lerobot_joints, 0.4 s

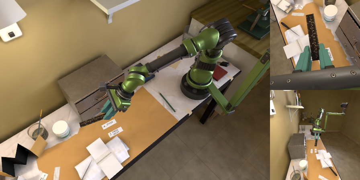R joints -53 25 -52 101 22 32 159, 527 89 207, 60 1 -80, 1 -100 -1, 23. Camera 566 492 921, -22 -53 -82, -93 37 0
{"j1.pos": -53.5, "j2.pos": 24.9, "j3.pos": -52.1, "j4.pos": 101.2, "j5.pos": 22.2, "j6.pos": 32.3, "j7.pos": 159.1, "grip.pos": 25}

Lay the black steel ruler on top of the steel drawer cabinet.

{"j1.pos": -53.6, "j2.pos": 21.8, "j3.pos": -62.9, "j4.pos": 101.5, "j5.pos": 15.8, "j6.pos": 37.9, "j7.pos": 162.6, "grip.pos": 23}
